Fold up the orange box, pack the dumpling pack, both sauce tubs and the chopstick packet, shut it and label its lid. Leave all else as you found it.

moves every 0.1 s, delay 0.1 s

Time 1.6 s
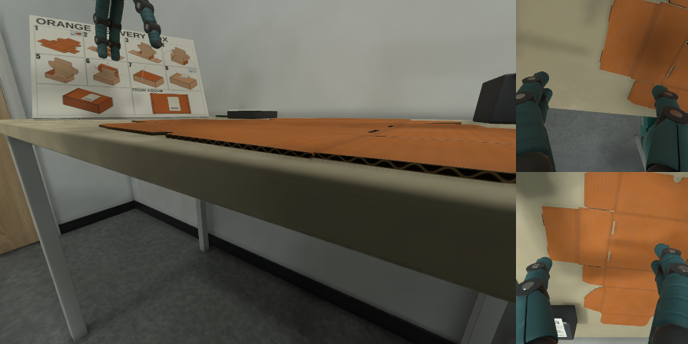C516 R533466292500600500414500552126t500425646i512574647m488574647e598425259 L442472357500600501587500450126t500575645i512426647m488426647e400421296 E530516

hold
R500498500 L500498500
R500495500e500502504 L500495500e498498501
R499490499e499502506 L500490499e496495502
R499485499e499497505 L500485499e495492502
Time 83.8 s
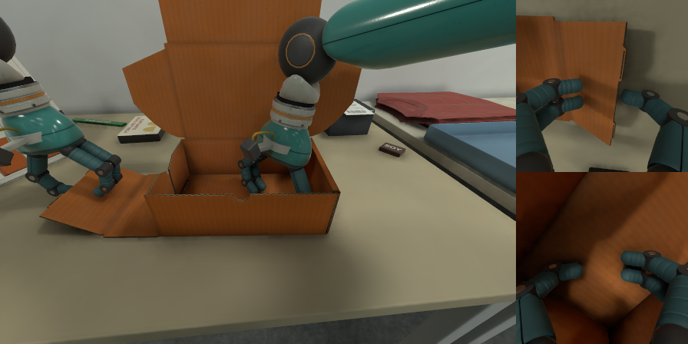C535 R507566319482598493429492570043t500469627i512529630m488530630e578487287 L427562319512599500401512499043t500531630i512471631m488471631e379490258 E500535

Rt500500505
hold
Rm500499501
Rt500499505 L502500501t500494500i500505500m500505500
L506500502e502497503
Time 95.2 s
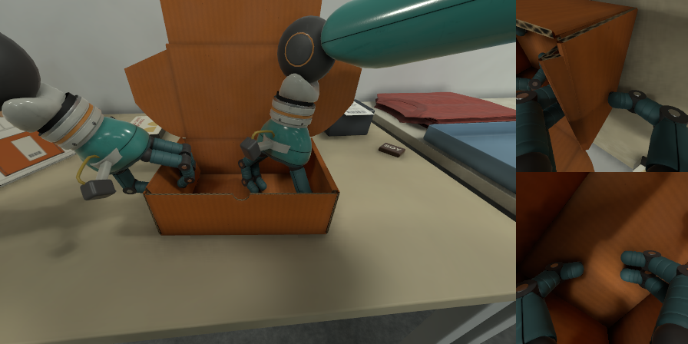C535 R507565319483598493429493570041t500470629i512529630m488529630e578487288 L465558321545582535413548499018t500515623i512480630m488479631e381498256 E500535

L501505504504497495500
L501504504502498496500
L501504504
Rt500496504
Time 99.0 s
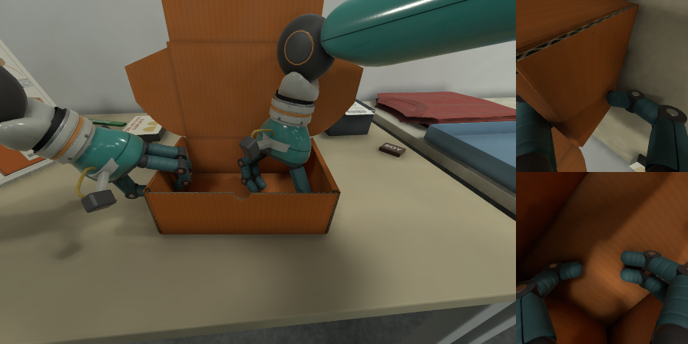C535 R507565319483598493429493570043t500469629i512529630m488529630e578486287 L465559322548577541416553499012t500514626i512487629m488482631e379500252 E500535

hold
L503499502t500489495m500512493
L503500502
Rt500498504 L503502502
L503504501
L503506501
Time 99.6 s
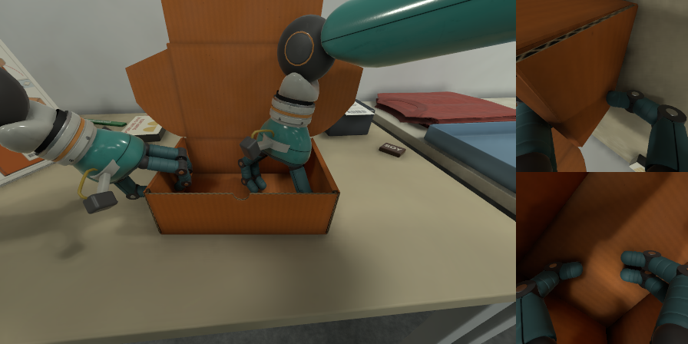C535 R507565319483598493429493570043t500469629i512529630m488529630e578486287 L465559322548577541416554499012t500513625i512487629m488482631e379501252 E500535

L503508501
L504509501
L504510500
hold
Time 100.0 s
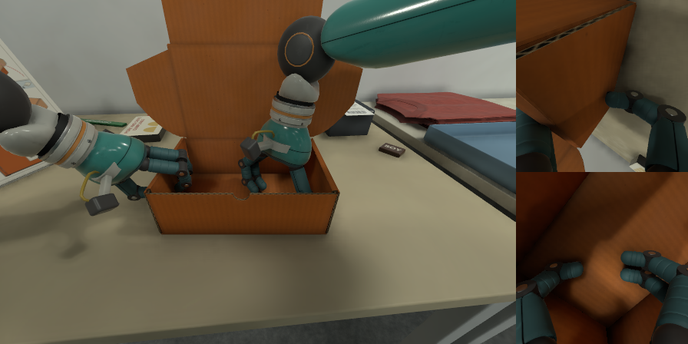C535 R507565320483598493428493570042t500470629i512529630m488529630e578487287 L465560322549577542416554499010t500512623i512487628m488483630e380501252 E500535

Lt500492499
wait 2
Lt500495501i500505498m500509496
L503510500t500498502i500503499m500507497
Lt500499503i500501500m500506498
L503511500t500500504m500505498
L503512500t500501504i500500501
L502513500t500502504m500504498
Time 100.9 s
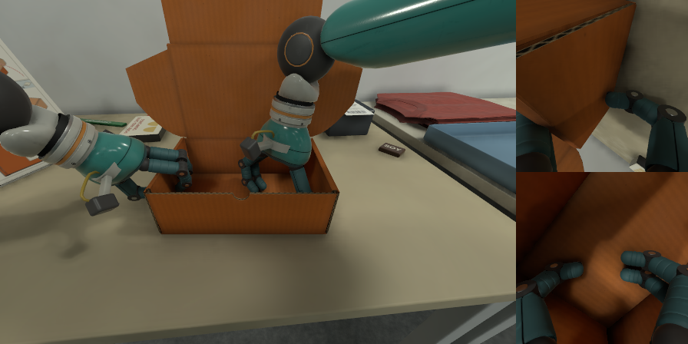C535 R507565320483598493428493569042t500470629i512529630m488529630e578487288 L465560322549577542416554499011t500512623i512486629m488482631e379501252 E500535

Rt500496504 L502515500t500502504
L502516500i500501500m500503499
L501517500
Rt500496505 L501517500t500500503
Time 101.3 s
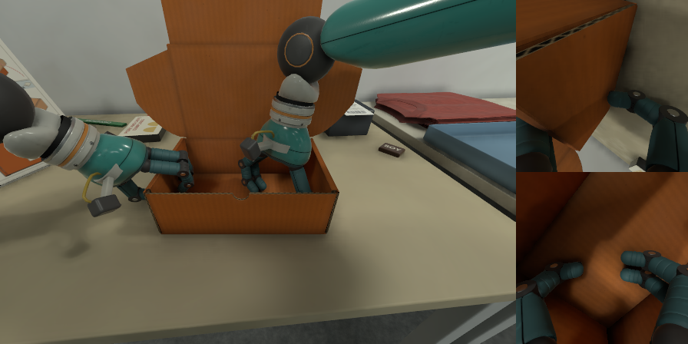C535 R507565320483598493428493569042t500470629i512529630m488529630e577487288 L465561322549577541416555499015t500515625i512483630m488483630e380502252 E500535

Li500502500
Lt500500503
hold
Rt500495505 L501515500
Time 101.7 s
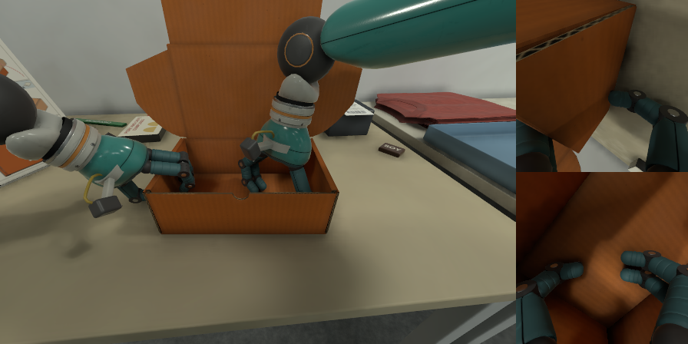C535 R507565320483598493428493569041t500470629i512529630m488529630e577487288 L465562322549577541416554499017t500516626i512481630m488483630e380502252 E500535

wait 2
L501511500t500500501i500502500m500501500
L501507500t500500499i500501500m500501500
L501503500500500501500t500501500i500498500m500498500
Rt500495505 L501499500499501502500t500503500i500497500m500497500
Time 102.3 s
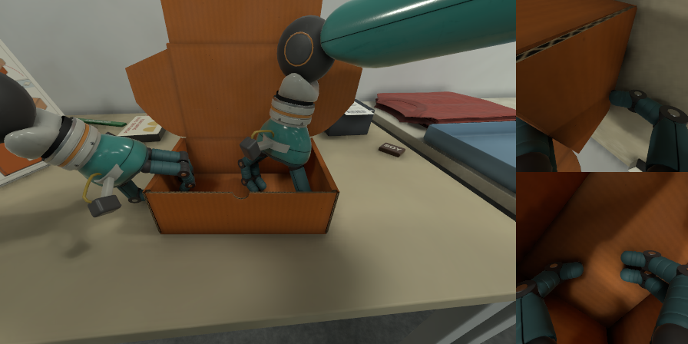C535 R507565319483598493428493569042t500470629i512529630m488529630e578486287 L465561322549577541416554498018t500517627i512481631m488483631e380502252 E500535

L500497501498502502500t500504501i500495500m500495500
L500496501496503503500t500509501i500492500m500491500
L500492500492504508500t500511502i500492500m500491500
Rt500496505 L501486500487506513500t500509502
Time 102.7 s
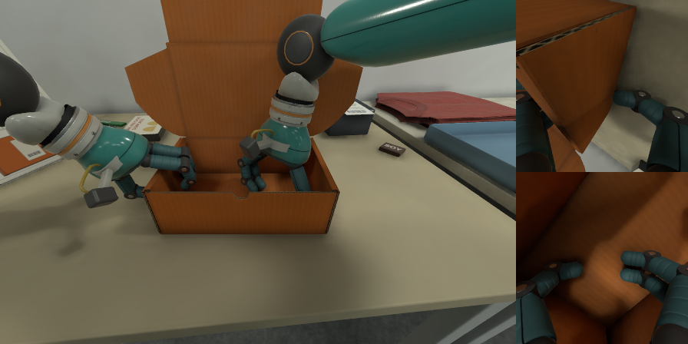C535 R507565319483598493429493570043t500469629i512529630m488529630e578486287 L465560322546582535413550498030t500523628i512475631m488476631e380499254 E500535

L501477499483507518500t500506502m500496500
L500470498481507520500
L500469497483506517500t500501500
L501474498487504512500
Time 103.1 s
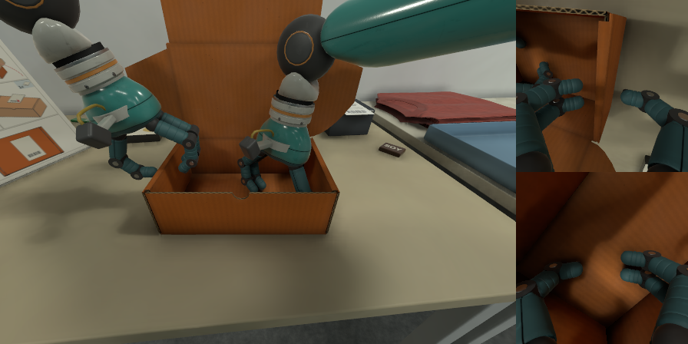C535 R507565319483598493429492570043t500469630i512529630m488529630e578486287 L465548320526596510403526498043t500531630i512471631m488471631e388489268 E500535

L500486499492502507500
Rt500497504 L500496500
hold
hold
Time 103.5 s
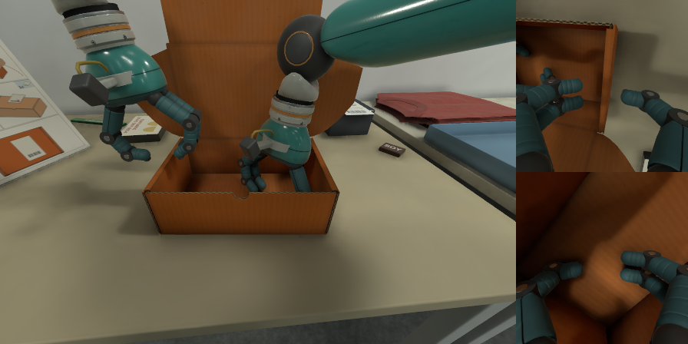C535 R507565319483598493429493570042t500469629i512529630m488529630e578486287 L465542319517599500401517498043t500531629i512471631m488471631e394484275 E500535

L504502502500500499500
L508502503500500498500
L511503503500501498500
L513503503500501497500
L515502504500501497500e507501505
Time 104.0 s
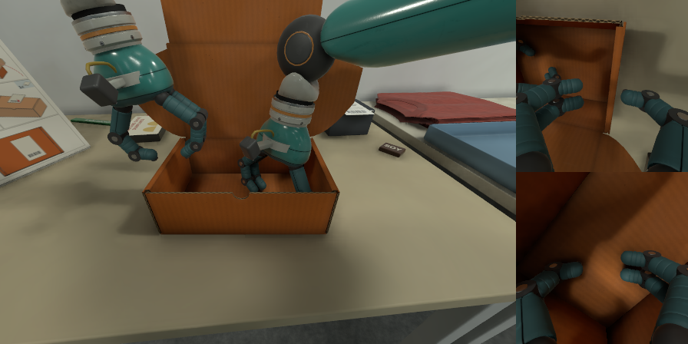C535 R507565319483598493429493570042t500469629i512529630m488529630e578486287 L468543320519598500402519499043t500531629i512471631m488471631e396485276 E500535

Rt500497504 L515502504500500497500
L512504503500500498500
L509506502500500498500
L506509501
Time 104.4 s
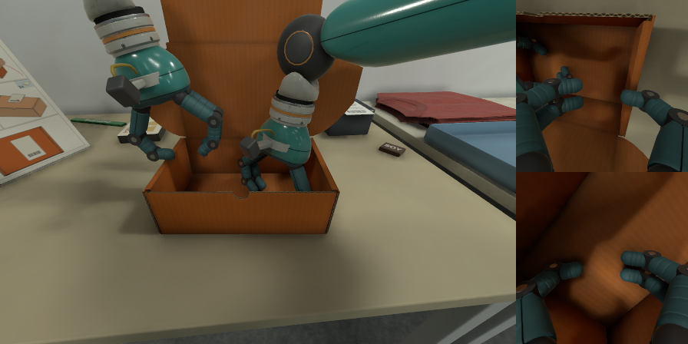C535 R507565319483598493429493570042t500469629i512529630m488529630e578486287 L474543321523597500403523500042t500530629i512471631m488471631e399485278 E500535

L503513501
L502515501499501499500t500500502
Rt500497504 L502516500
L502515500t500501505
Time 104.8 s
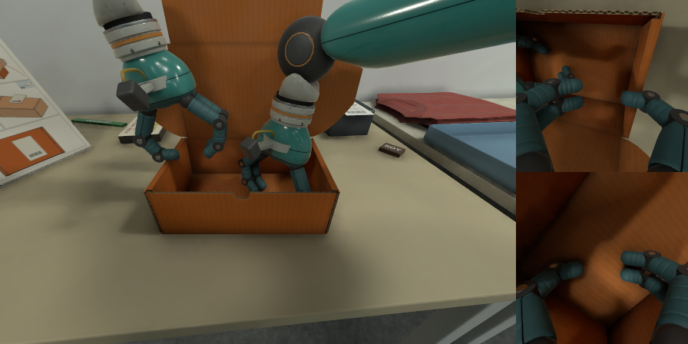C535 R507565320483598493428493569042t500470629i512529630m488529630e578487288 L475544322523597501403523500042t500530626i512471631m488471631e401486279 E500535

hold
Lt500501506
Lt500502507
Rt500496505 Lt500502507
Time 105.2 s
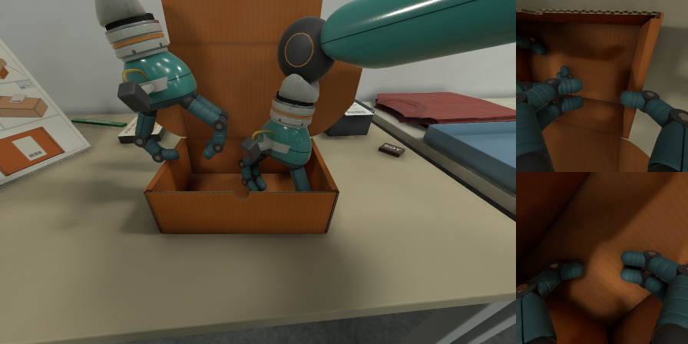C535 R507565320483598493428493569041t500470629i512529630m488529630e578487288 L475544322521598501402521500042t500530626i512471631m488471631e401486279 E500535

Lt500502507
hold
R499507500t500495505 L502512501t500503507
R499500501 L502505501t500503506
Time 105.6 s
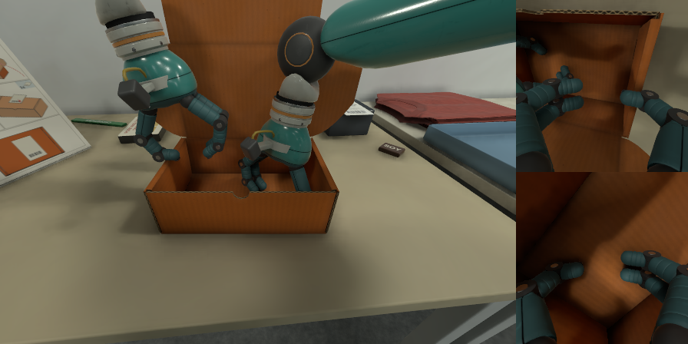C535 R507565320483598493428493569041t500470629i512529630m488529630e578487288 L475544322521598501402521500042t500530629i512471631m488471631e401486279 E500535

R499489502501501502500 L500494501
R499474503 L497480500
R499459503501501501500t500500499e506475502 L493469500t500501501
R499453500t500503497e505471502 L491470499t500499496
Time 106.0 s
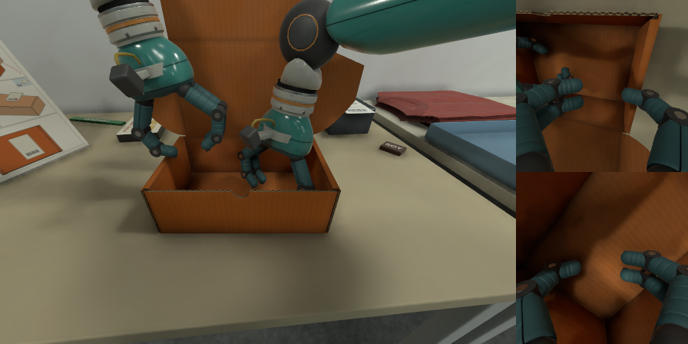C535 R507559320482598494429492570046t500466633i512529630m488529630e579483287 L475539321523597500403523500045t500532634i512471631m488471631e400483278 E500535

R500458499t500503496e505476501 L493481499t500498495
R501467500e504482501 L497493499
R500478500 L499500500
R500491500
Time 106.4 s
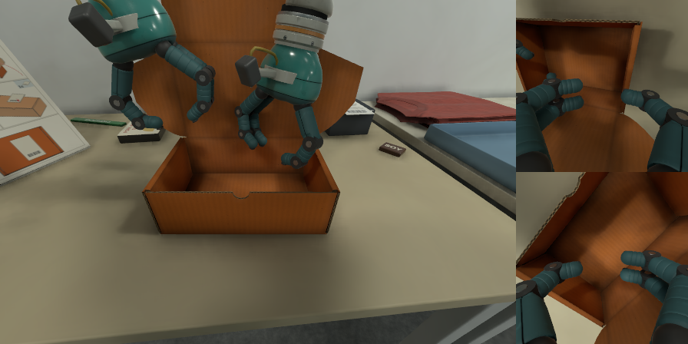C535 R507541320481598494430491570043t500469630i512529630m488529630e582473288 L472529321524597500403524500043t500531630i512471631m488471631e397479278 E500535

R499499499
hold
hold
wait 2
R501503499 L500503499
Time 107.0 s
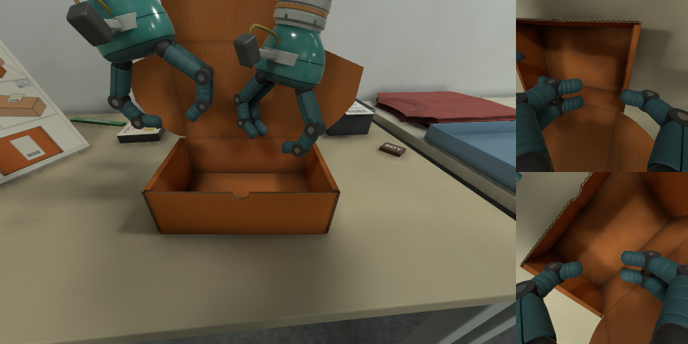C535 R507538320482598494429491570043t500469629i512529630m488529630e582471289 L472530321524597500403524500043t500531630i512471631m488471631e397479278 E500535

R501503498
hold
hold
hold
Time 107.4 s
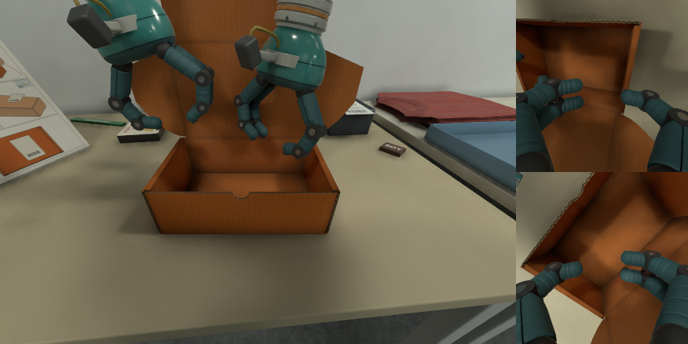C535 R507538320482598494429491570043t500469629i512529630m488529630e582471288 L472530321524597500403524500043t500531630i512471631m488471631e397479278 E500535

R515499491501494499500 L489501488501500501500
R531495481503488498500 L477500474501500502500
R546491473505482498500 L466498461502499503500
R555490467507478497500 L460497453502499504500
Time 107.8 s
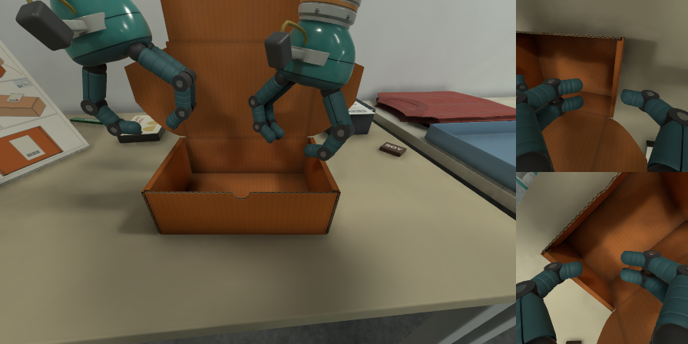C535 R516537314484599495421490561043t500469629i512529630m488529630e589470286 L465530314523597502403523500043t500531630i512471631m488471631e391478274 E500535

R560490464507476497500e557481466 L456497450502500505500e458478457
R560489464507476498500e555479459 L457497451502500505500
R560489465507476499500e555480450 L464498459502500504500
R558490465507477500500e550480443 L473499469501500503500
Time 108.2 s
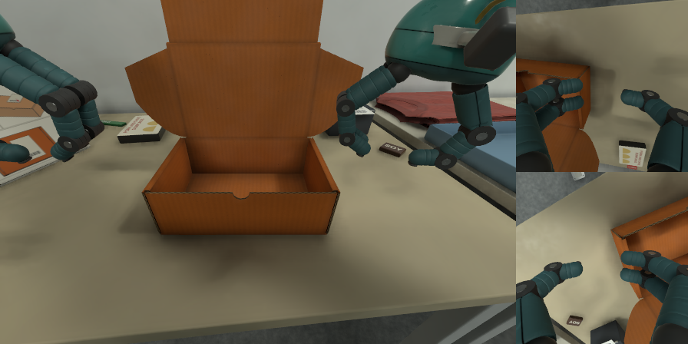C535 R541532299487599502405487528043t500469629i512529630m488529630e613463272 L447528293516599507401516500043t500531630i512471631m488471631e374470255 E500535

R551492470505480500500 L485500483
R539493478504485500500
R521497489502492499500
R507499497500497499500
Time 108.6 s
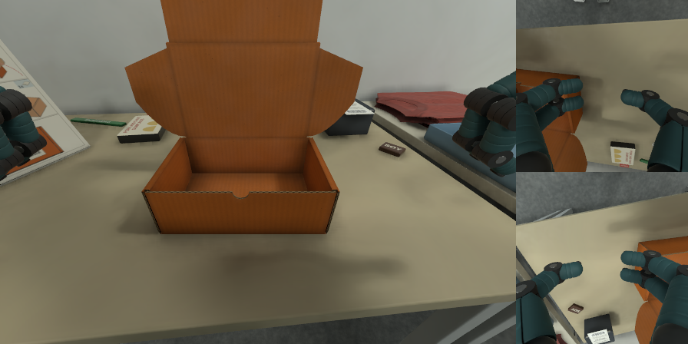C535 R561528287486599507401486501043t500469629i512529630m488529630e631454248 L441528287514599507401514501043t500531630i512471631m488471631e368464246 E500535

R500500500
hold
hold
R500501500
R500500500 L500499500
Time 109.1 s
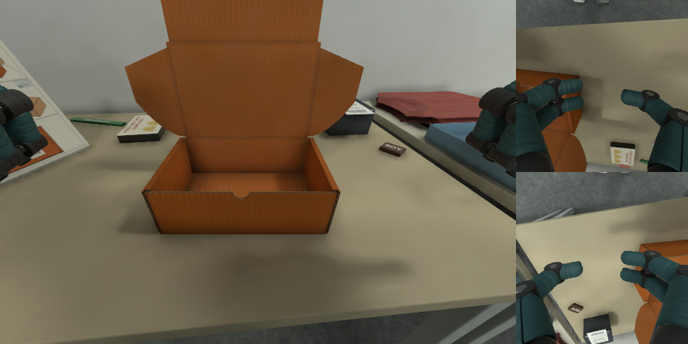C535 R561528287486599507401486500043t500469629i512529630m488529630e632454246 L441528287514599507401514501043t500531630i512471631m488471631e368464246 E500535

hold
R501499501 L499499500
hold
R500500500
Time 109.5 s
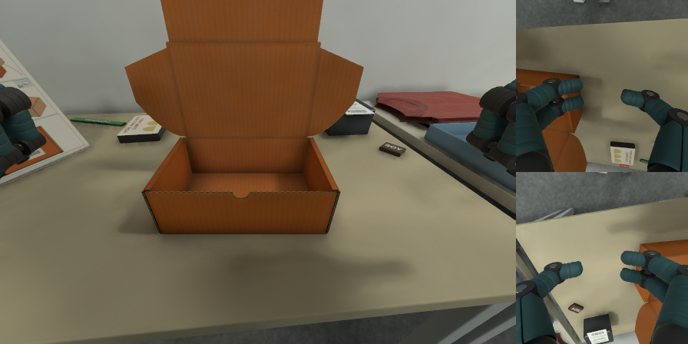C535 R561527287486599507401486500043t500469629i512529630m488529630e632453246 L441527287514599507401514501043t500531630i512471631m488471631e368464246 E500535

hold
B500501498
B500505493
B500511485
B500517476
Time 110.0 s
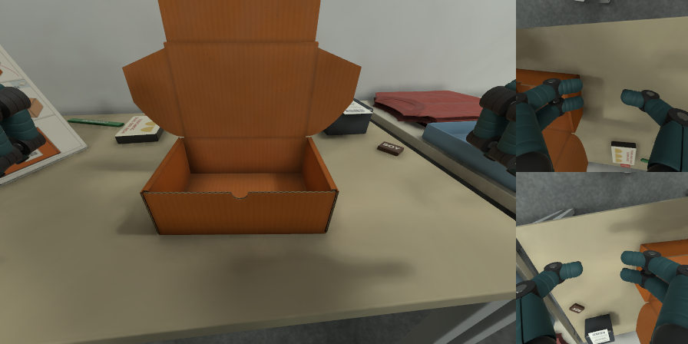C535 R561527287486599507401486500043t500469629i512529630m488529630e631453247 L441527287514599507401514500043t500531630i512471631m488471631e368464245 E500535

R498500500500500500500 B500523469
B500528463
B500531458
B501533454
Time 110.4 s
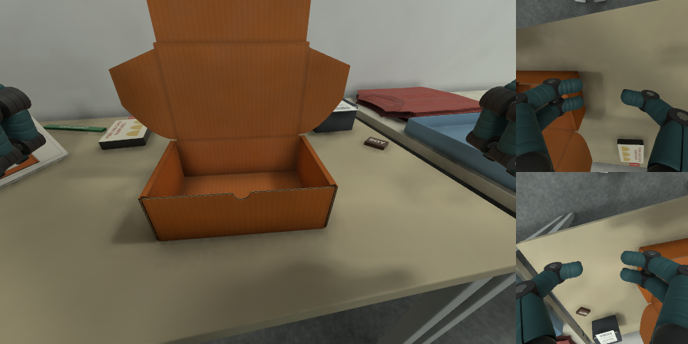C535 R561527287486599507401486500043t500469629i512529630m488529630e632453248 L441527287514599507401514501043t500531630i512471631m488471631e369464244 E500535

B501535452
B501535452
B501535453
B501534454
